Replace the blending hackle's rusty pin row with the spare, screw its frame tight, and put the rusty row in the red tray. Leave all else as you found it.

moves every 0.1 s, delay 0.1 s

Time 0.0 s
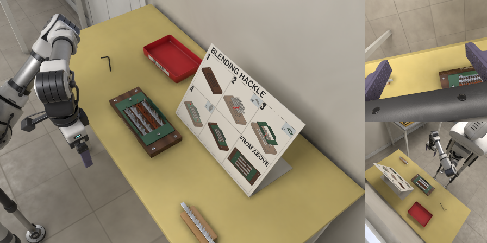C551 R429692387500600499443500582110e408661471

hold
R500497500
R500490500e500491500
R500482500e500482500
R500477500e500477500
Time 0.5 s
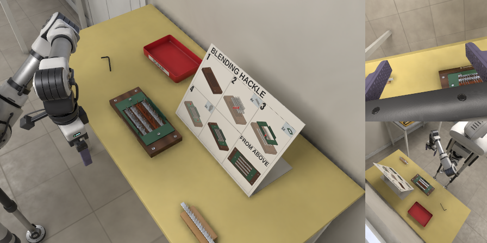C551 R429688387500600499443500582110e408657471

R500477500e500478500
R500481500e500479500
R500488500e500485501
hold
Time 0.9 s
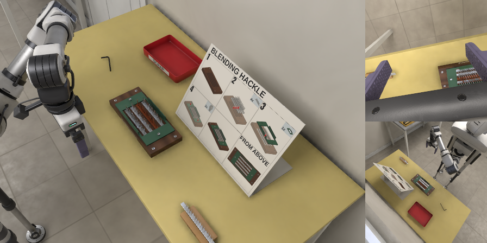C551 R429681387500600499443500582110e408650471

hold
hold
hold
hold
B504498500
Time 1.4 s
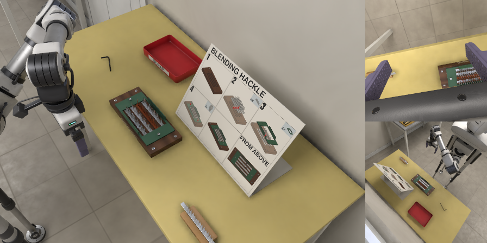C551 R429680387500600499443500582110e408649471

B514492500
B526486500
B531483500
B525486500
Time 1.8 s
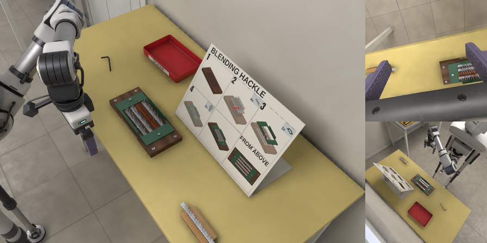C551 R439680388500600499443500582110e418649472

hold
hold
hold
hold
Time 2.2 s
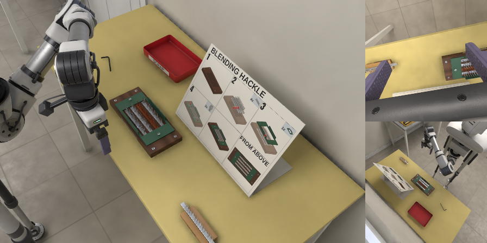C551 R442680388500600499443500582110e421649472

hold
hold
R506507509500500500491
R515516520500500500476
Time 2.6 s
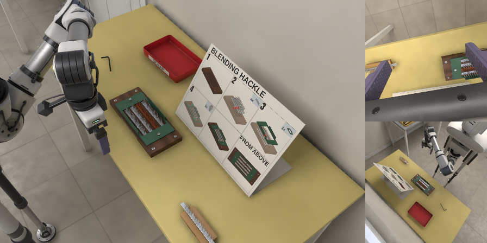C551 R442680388500600499443500582110e421649472

R522524531
R526527536500500500461
R528529538e488525522
R528530539500500500465e480512519
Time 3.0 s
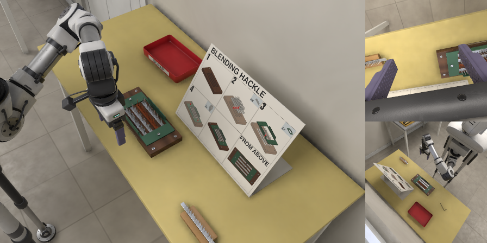C551 R454692403500600499443500582077e417661482

R528530540e480510517
R528529540501500499478
R528529538e487512512
R528530538501500500477e486504509
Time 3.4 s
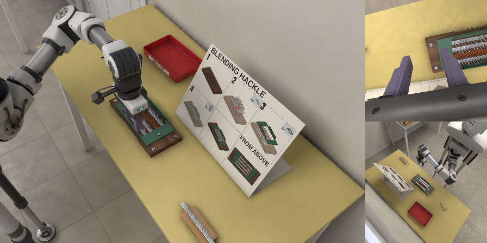C551 R466705420500600499443500582041e410666489

R526528536e490505507
R524528533500500499491
R522528529
R518528524
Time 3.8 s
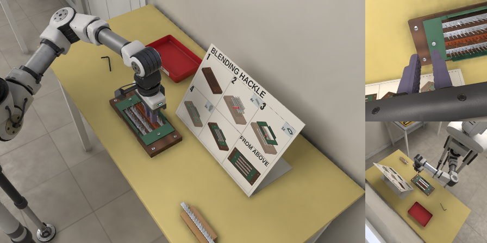C551 R475716432500600500443500582018e408669491

R512526516
R506522508
R502513503
hold
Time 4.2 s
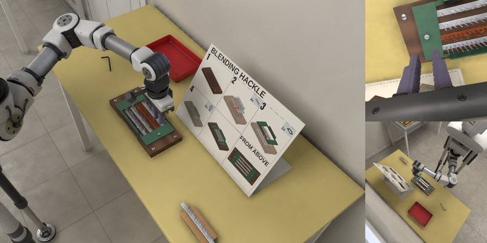C551 R480726438500600500443500582018e408676493

R500500500
hold
R500502499
R499512499
R497524499
